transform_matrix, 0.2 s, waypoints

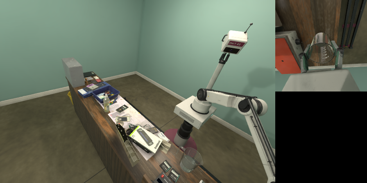R 691 -553 53, 0 0 -100, -10 99 0, 68. Base. Camera 288 -1202 902, -62 58 -53, 63 77 10
matrix: -0.995 -0.100 -0.001 0.691 -0.100 0.995 0.003 -0.553 0.001 0.003 -1.000 0.053; gripper: 0.068
base: 0.000 0.000 0.000

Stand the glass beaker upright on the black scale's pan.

matrix: -0.995 -0.100 -0.001 0.691 -0.100 0.995 0.002 -0.553 0.001 0.002 -1.000 0.067; gripper: 0.058
